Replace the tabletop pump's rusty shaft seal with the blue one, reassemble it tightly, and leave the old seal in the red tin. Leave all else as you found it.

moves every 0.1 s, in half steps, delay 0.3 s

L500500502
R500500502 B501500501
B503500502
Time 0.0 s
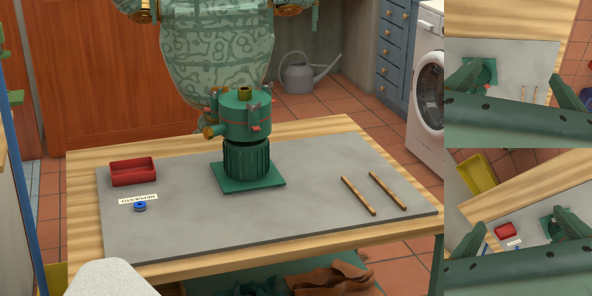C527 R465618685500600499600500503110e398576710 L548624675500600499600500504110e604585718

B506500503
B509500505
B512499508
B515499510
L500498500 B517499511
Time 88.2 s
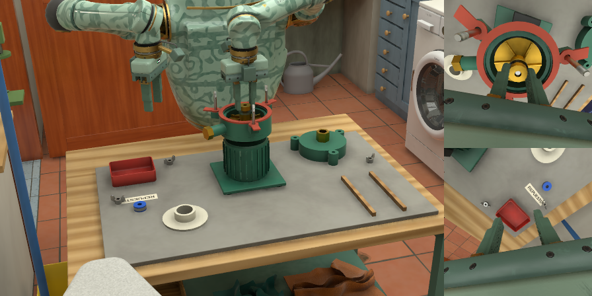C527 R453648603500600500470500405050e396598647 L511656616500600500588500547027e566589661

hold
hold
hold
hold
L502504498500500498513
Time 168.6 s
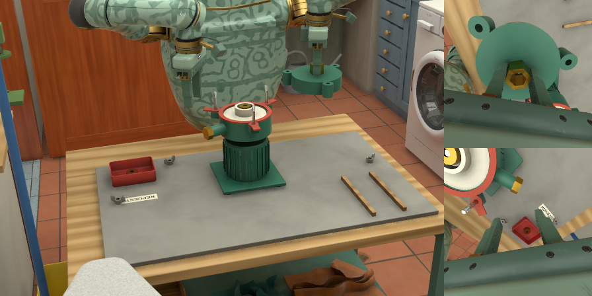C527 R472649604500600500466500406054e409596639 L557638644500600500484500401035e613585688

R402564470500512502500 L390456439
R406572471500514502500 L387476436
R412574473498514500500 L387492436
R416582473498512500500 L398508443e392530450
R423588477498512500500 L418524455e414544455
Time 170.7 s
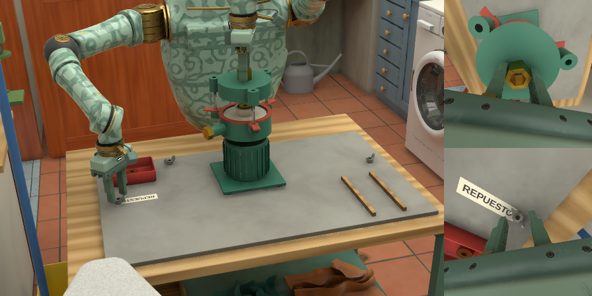C527 R426705589499600500447500416034e391624646 L511636616500600500484500401035e567589661

R500498502
R500498502500500500466 L500498502
L500518502
L502540502
L502542502
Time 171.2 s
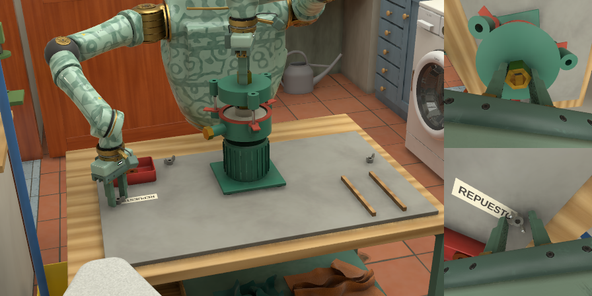C527 R426706589500600500447500415032e391624646 L511637616500600500484500401035e567589661

L502532502
R500498502 L499520504
L500508502
L502500502
hold
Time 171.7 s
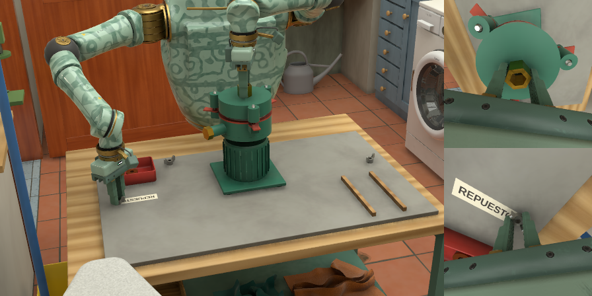C527 R426706589500600500447500415016e391624646 L511648616500600500484500401035e569595659

hold
L500504502500500500523
hold
hold
hold
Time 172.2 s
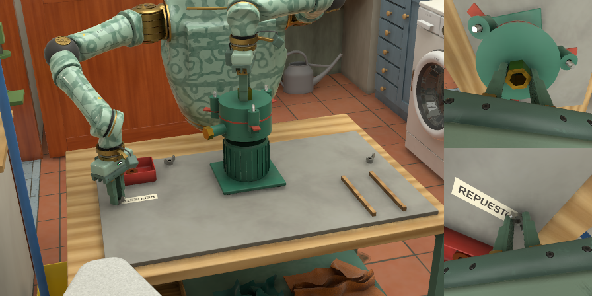C527 R426706589500600500447500415016e391624646 L511649616500600499484499401052e569595659

R502490500500498500500 L502490502
R508456502500486500500 L502454502
R520418504500470500500 L510424502500494500496
R546400506500450500500 L551440511500476498500
R570398507500432500500 L597480517500460498500
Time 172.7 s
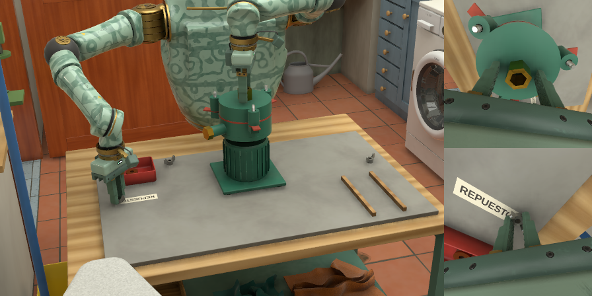C527 R426705589500600500448500414016e391624646 L512647616500600500484500401058e569595659

R590402507500424500500 L621520516500454500500
R596410509500424500500 L621546518500452500500
R598416509500424500500e553448471 L615558519502452500500
R600420510500424500500e562448470 L611562518502454500500
R602422510500424500500e567450474 L611566518500454500500
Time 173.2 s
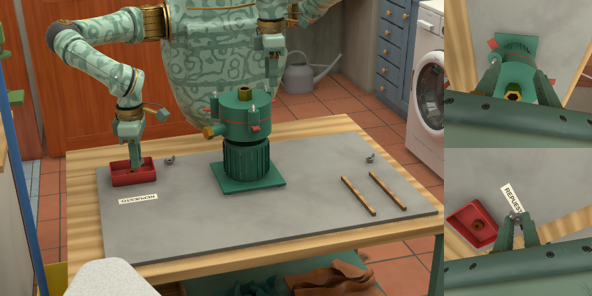C527 R443679590500600499501499400016e394613644 L532641619500600499513499401054e583588666

R604424510500424500500e575450475 L609568518500452498500
R604426510500424500500 L605570517500452498500
R607428509500424498500 L603572516500454500500
R609430509500424498500 L603574516500454500500
R610430510500422500500 L603578516500452500500
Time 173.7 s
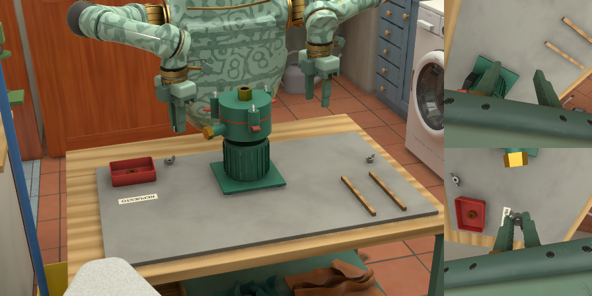C527 R474656593499600500572500431016e416596636 L564661625500600500559500419054e611597678

R612434510500422500500 L599580515500454500500
R610440510498428500500 L591582516500456500500e534538534
R598456509498452500500 L573578512500470498500
R578474507498478498500 L551568509500486498500
R544500504500494498500 L525550506
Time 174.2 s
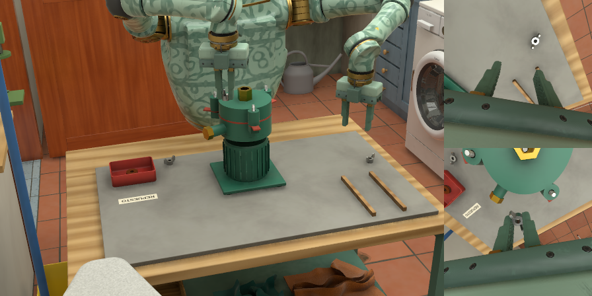C527 R504638595499600500600501494016e443586635 L591683629499600500587501451054e625608690

R514514501 L508530502
R498512500 L500512500498500500500
hold
hold
hold
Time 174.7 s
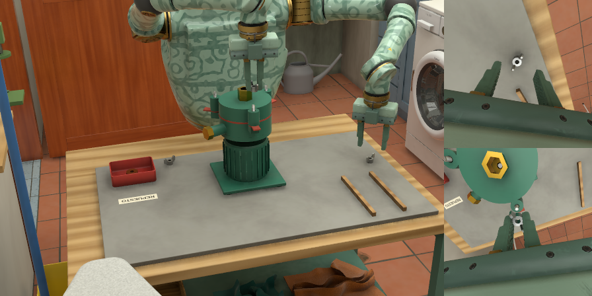C527 R515637596500600500600500504016e454587636 L599695630500600500590500457054e627614692

hold
hold
L498498500
R498500502
L498498500
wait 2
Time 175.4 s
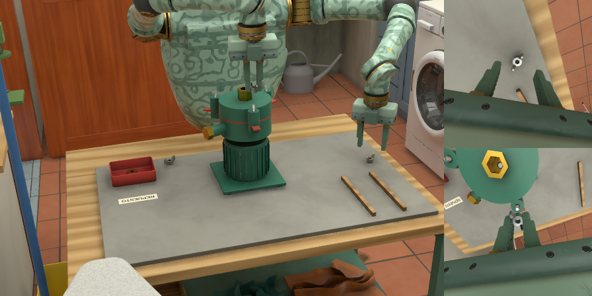C527 R515637596500600500600500504016e454587636 L598695630500600500590500457054e627614691

hold
R500518500
R498536500
R498536500
R500526502
R500522502
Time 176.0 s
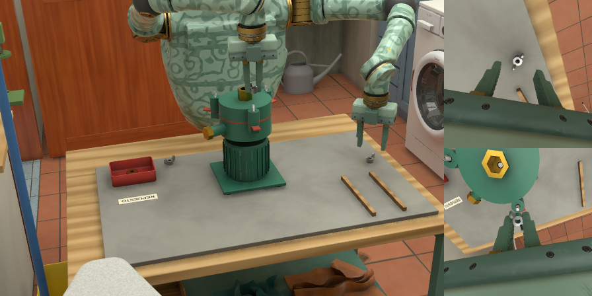C527 R515639596500600500600500504016e454588635 L598695630500600500590500457054e627614691

R500518502
hold
R500502500
hold
hold
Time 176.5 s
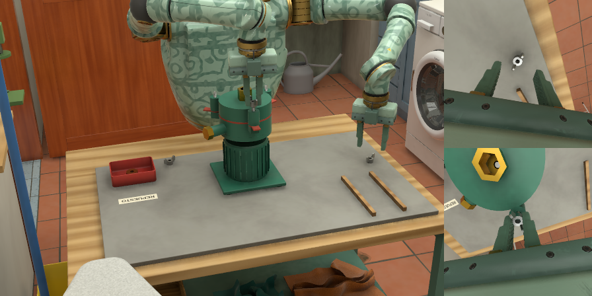C527 R514647596500600500600500504016e452592633 L598695630500600500590500457054e627614691

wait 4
R500506500
R500512500500508500500
R500508500500550500500
R500502500498594500500
R500502500498614500500
R500502498500620500500
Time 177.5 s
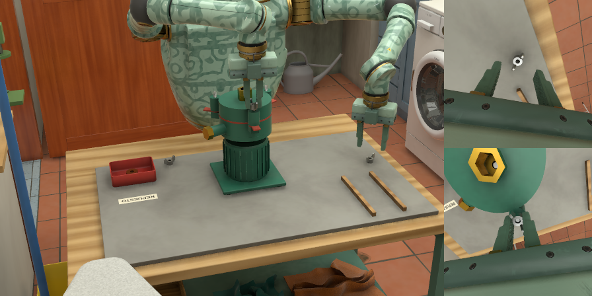C527 R514648596500600501600500497016e452593633 L598695630500600500590500457054e627614691

R500502498500620500500
R500502498500618500500
R502502498500620500500
R502502498500620502500
R502502498500620500500
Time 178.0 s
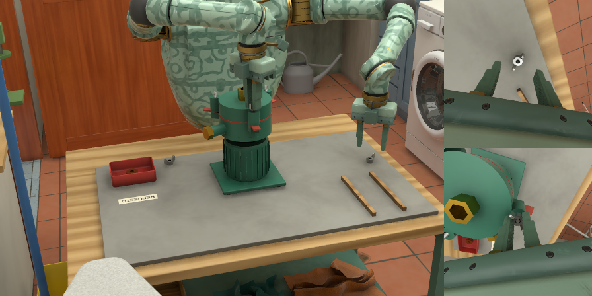C527 R514649596500600500546500411016e451594632 L598695630500600500590500457054e626614691

R502500498500620500500
R500500498500620500500
R501500496500620500500e497512493
R501500496500618500500
R501500496498620500500
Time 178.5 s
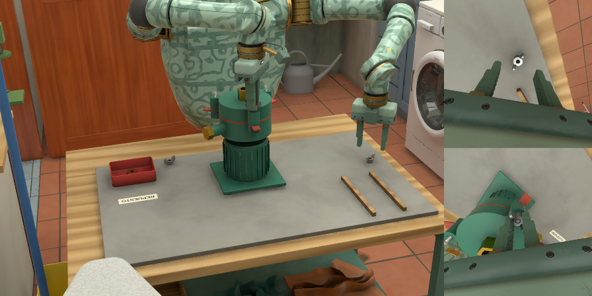C527 R514649597500600500440500420016e451595632 L598695630500600500590500457054e627614691

R501500496498620502500
R501500496500620502500
R501500496500620500500
R501500496498620500500
R501500496498620502500
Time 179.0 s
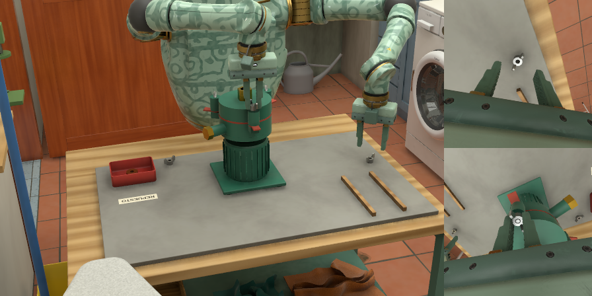C527 R515649597500600500402500518016e451597631 L598695630500600500590500457054e627615691

R498500498500620500500
R498500498500622500500e499518494
R498500498500622500500
R500500498500620500500
R500500498500614500500
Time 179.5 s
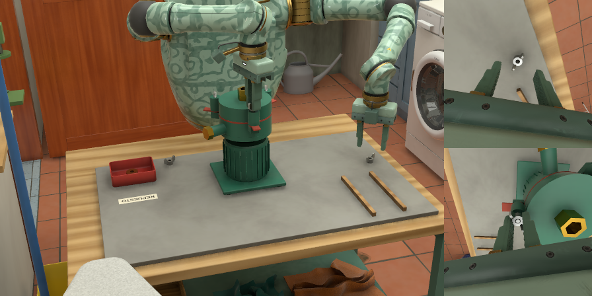C527 R515649596500600500473500596016e451600630 L598695630500600500590500457054e627615691

R500498498500588500500
R500498498500558500500
R500498500500528500500
hold
R500498500500502500500
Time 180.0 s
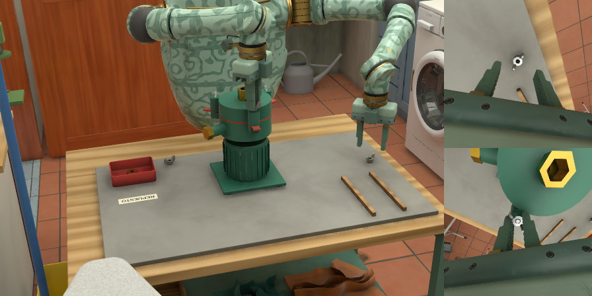C527 R515649596500600500564500577016e451603629 L598695630500600500590500457054e627615691

hold
hold
R500498500500498500532
hold
R500500500500500500500
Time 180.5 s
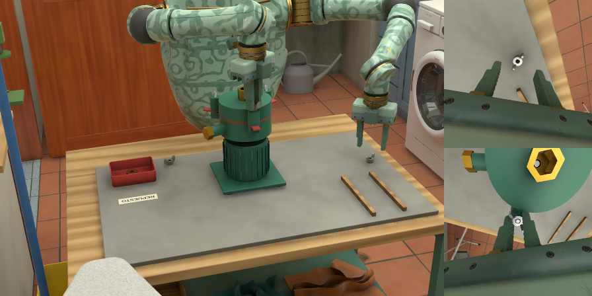C527 R515649596500600500570500571016e451603629 L598695630500600500590500457054e627615691

hold
R500498502500492500500
R500498502500450500500
R500498502500406500500
R500498502498386500500
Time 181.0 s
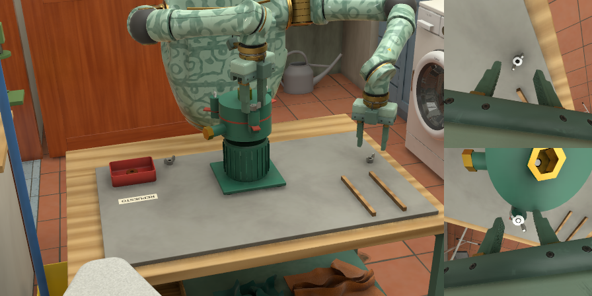C527 R515649596500600500569500572048e451603629 L598695630500600500590500457054e627615691

R500498502500380500500
R498500500500380500500
R500498500500380500500
R500498502500380500500
R500498502500380500500
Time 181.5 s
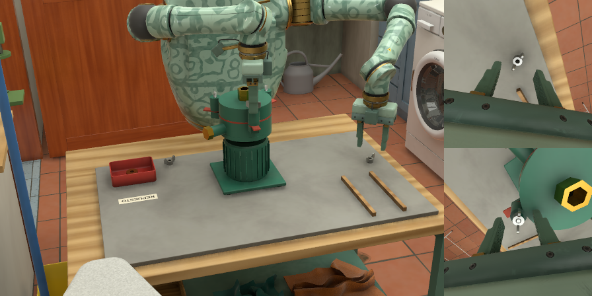C527 R515649596500600500485500599048e451600630 L598695630500600500590500457054e627615691

R500498500500382498500
R500500500500382498500
R500500502498380500500
R500498502498380500500
R500498502500380500500
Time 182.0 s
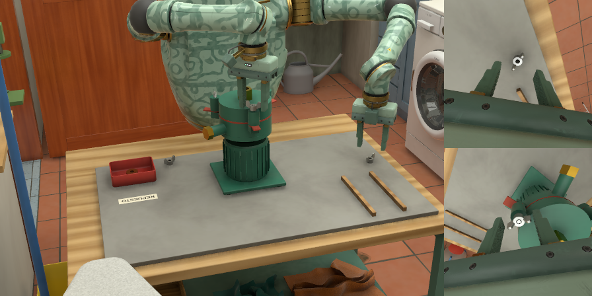C527 R515649596500600500405500531048e452597631 L598695630500600500590500457054e627615691

R500498502500382500500
R498500500500380500500
R500498500500380500500
R500498502500382500500
R500498502500382498500
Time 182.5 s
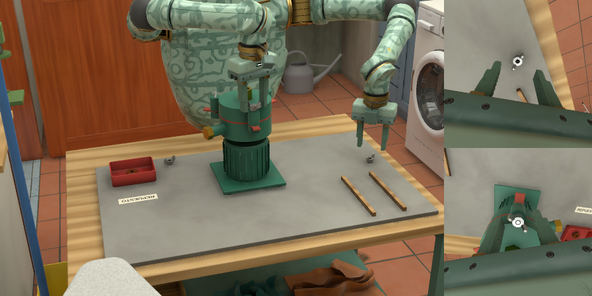C527 R515649596500600500431500428048e452595632 L598695630500600500590500457054e627615691

R498498502500380498500
R498500500500380500500
R500500500500380500500
R502498502500384500500
R500498502500412500500
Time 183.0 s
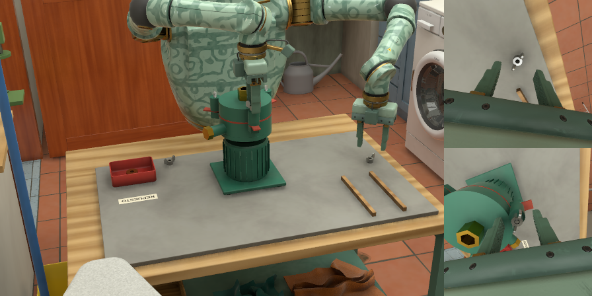C527 R514649596500600500534500406048e452593632 L598695630500600500590500457054e627615691

R498498502500440500460
R500498500500468500460
R500498500500490500460
R500498500500500500490
R500498500500510500490
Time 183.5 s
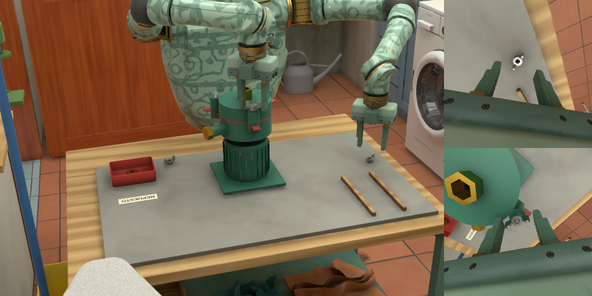C527 R515649596500600500591500458046e452593633 L598695630500600500590500457054e627615691

R500498500500550500490
R502500500500594500500
R502500500500616500500
R502500500500620500500
R502500498500622500500
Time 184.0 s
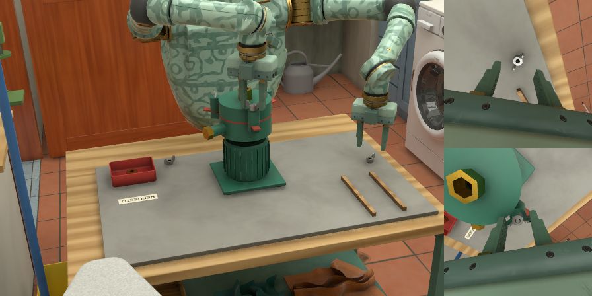C527 R514649596500600500581500441037e452593633 L598695630500600500590500457054e627615691

R502500498500622500500
R502500498500622500500
R502500498500622500500e499512494
R503500497500622500500
R503500497500624500500
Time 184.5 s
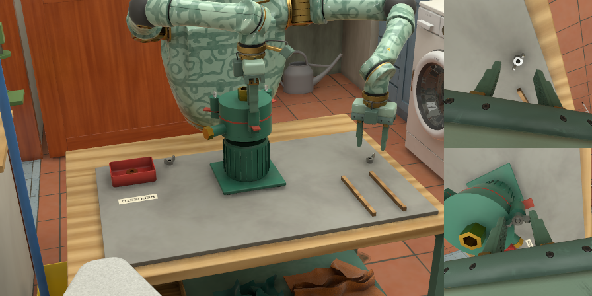C527 R514649596500600500495500400037e451594632 L598695630500600500590500457054e627615691

R503500497500622500500
R501500496500620500500
R501500496500622500500
R501500496498622500500
R501500496500622502500
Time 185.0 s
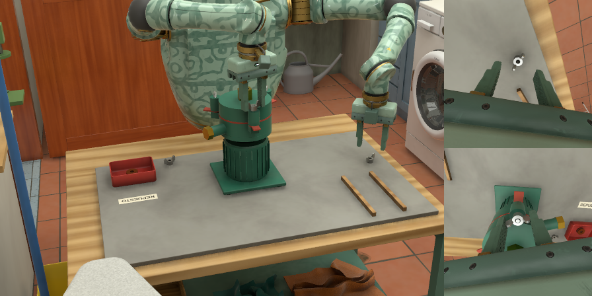C527 R514649597500600500404500471037e451596631 L598695630500600500590500457054e626614691

R501500496500622502500
R499500496500622502500
R499500496500622502500
R499500496500624502500
R498500498500622500500e499520494
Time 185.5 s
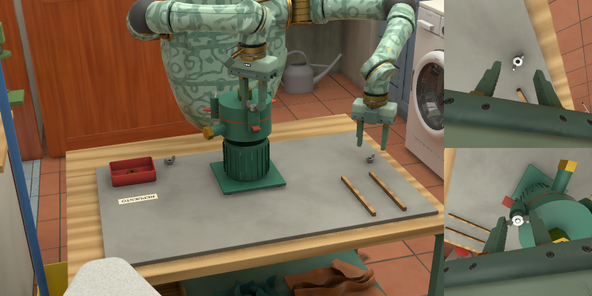C527 R515649597500600500432500573037e451599631 L598695630500600500590500457054e626614691

R498500498500622500500
R498500498500618500500
R498500500500600500500
R498500500500574500500
R498500500500540500500
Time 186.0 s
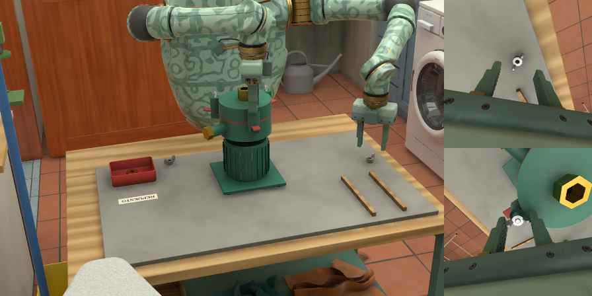C527 R515649596500600500536500593037e451602630 L598695630500600500590500457054e627615691

hold
R500500500500502500500
hold
R500500500500500500511
hold
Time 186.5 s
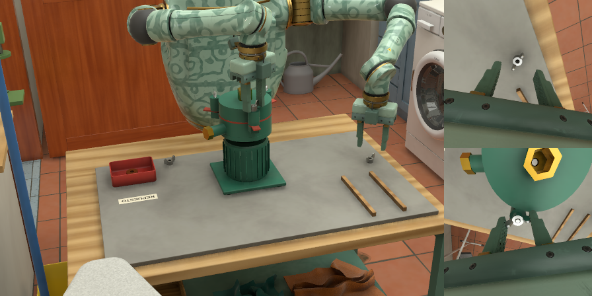C527 R515649596500600500573500568037e451604629 L598695630500600500590500457054e627615691

hold
hold
R500498502500492500500
R500498502500452500500
R498498502500406500500
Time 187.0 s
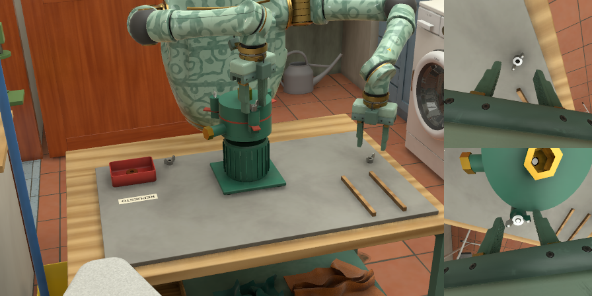C527 R515649596500600500573500568048e451604629 L598695630500600500590500457054e627615691

R500498502500384500500
R500498502500382500500
R500498500500382500500
R500498500500382500500
R500498500500380500500
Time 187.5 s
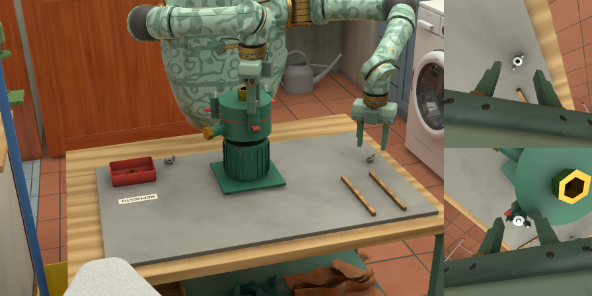C527 R515649596500600500502500600048e451601630 L598695630500600500590500457054e627615691

R500500502500382500500
R500498502500382498500
R498498502500380498500
R498498500498380500500
R500500502498382500500
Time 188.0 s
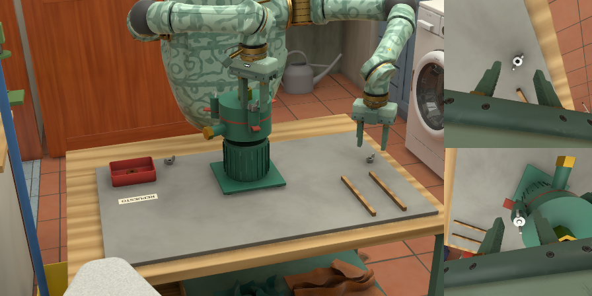C527 R515649596500600500411500546048e452598631 L598695630500600500590500457054e627615691

R502498502500382500500
R500498502500380500500
R500498500500380500500
R500500500500382500500
R500498500500382500500
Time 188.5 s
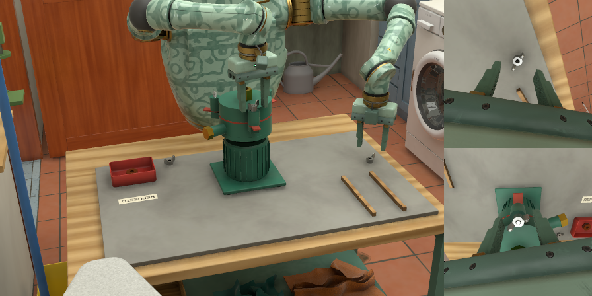C527 R515649596500600500420500440048e452595632 L598695630500600500590500457054e627615691

R498498502500380500500
R500498502500380498500
R500500502500382498500
R500500502500382500500
R498498500500384500500
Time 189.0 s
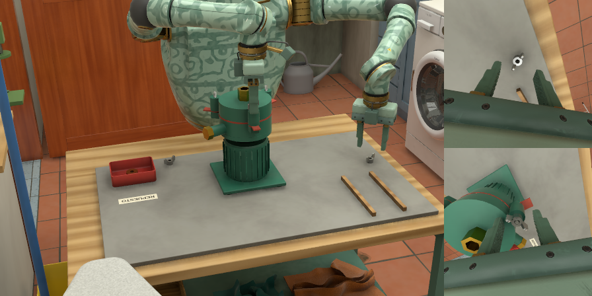C527 R515649596500600500519500402048e452594632 L598695630500600500590500457054e627615691

R500498500500404500500
R500498502500430500460
R500498502500460500460
R500498502500486500469
hold
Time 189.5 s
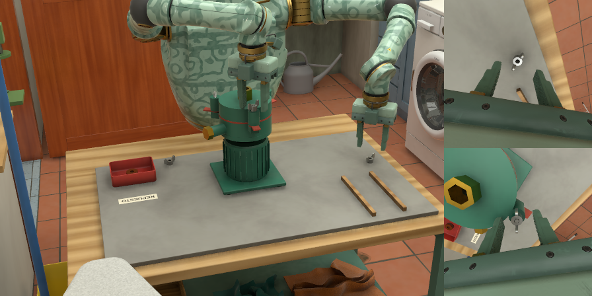C527 R515649596500600500590500457031e452593633 L598695630500600500590500457054e627615691

R500500500500510500500
R500500500500550500500
R500500500500596500500
R500500500500618500500
R502500500500622500500
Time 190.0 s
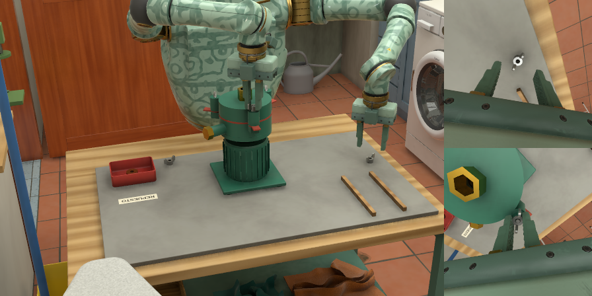C527 R514649596500600500590500457016e452593633 L598695630500600500590500457054e627615691

R502500498500622500500
R502500498500622500500
R502500498500622500500
R502500498500622500500
R503500497500622500500e499514494
